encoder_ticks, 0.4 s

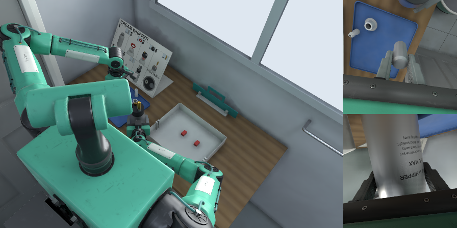R joints 46 -5 -105 74 -34 -46 98, 502 290 107, 69 66 -30, -69 72 0, 79. L joints 96 70 -117 111 83 -69 134, 501 407 241, 1 0 -100, -100 -3 -1, 27. Torso joints 819. Base. Camera -99 -277 1270, 51 31 -80, 60 -79 7
2570,1993,859,2893,1656,1528,3164,79,3137,2841,717,3310,2994,1263,3574,27,819,0,0,2048

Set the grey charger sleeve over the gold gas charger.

2573,1994,859,2898,1662,1525,3159,69,3208,2777,779,3394,3063,1161,3683,0,816,0,0,2048
